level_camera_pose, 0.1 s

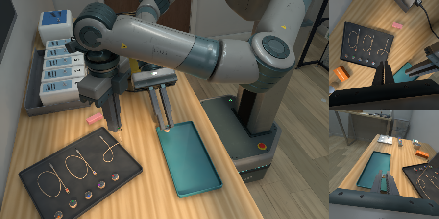R 4 547 523, 26 55 -79, -95 0 -31, 15. L -127 476 455, -1 100 0, 42 1 91, 5. Camera 605, 0 68 73, 100 0 0
R501637381526555421405500469015 L468619364499600500542501591005

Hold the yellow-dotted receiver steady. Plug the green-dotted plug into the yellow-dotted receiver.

R507636382529555421406501466000 L473610364500600500511500599000
